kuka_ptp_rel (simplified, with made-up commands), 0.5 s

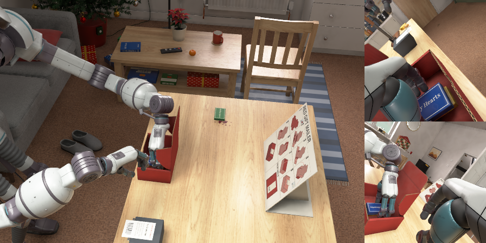R joints 48 45 -10 112 75 -60 -21, 727 -248 992, 30 30 -91, 63 65 42, 24, tips 22 36 153, 30 80 154, 6 81 154. L joints 72 23 -47 83 72 -73 -54, 770 -8 810, 13 -3 -99, 1 100 -3, 66, tips 20 -11 153, 30 -97 155, 6 -97 155. Torso joints 451. Base. Camera 1028 -1320 2161, -9 76 -64, 99 13 2

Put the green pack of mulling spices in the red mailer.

L: PTP_REL {A1 0.14, A2 0.05, A3 0.05, A4 0.18, A5 0.05, A6 -0.18, A7 0.20}
L: GRIP(79.6)
L: SET_thumb({thumb_x 0.0, thumb_y -1.4, thumb_z 0.0})
L: SET_index({index_x 0.0, index_y -3.2, index_z 0.0})
L: SET_middle({middle_x 0.0, middle_y -3.5, middle_z 0.9})
